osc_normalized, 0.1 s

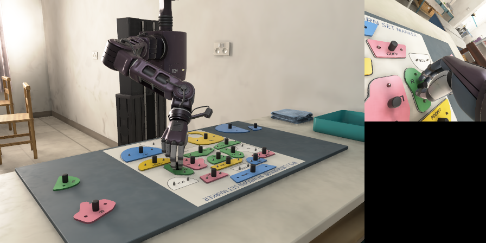R 492 -495 32, -3 -4 -100, 42 -91 2, 17, tips 12 23 105, 20 51 105, 5 55 106, -8 34 51, -18 34 46. Base. Camera 961 -1118 333, -58 79 -23, 81 59 0

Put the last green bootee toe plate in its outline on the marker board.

[-0.003, 0.005, 0.062, 0.000, 0.000, 0.000, 0.43, 0.000, 0.000, 0.000, 0.000, 0.000, 0.000, 0.000, 0.000, 0.000, 0.000, 0.000, 0.009, 0.000, 0.000, 0.000, 0.000, 0.000, 0.000]
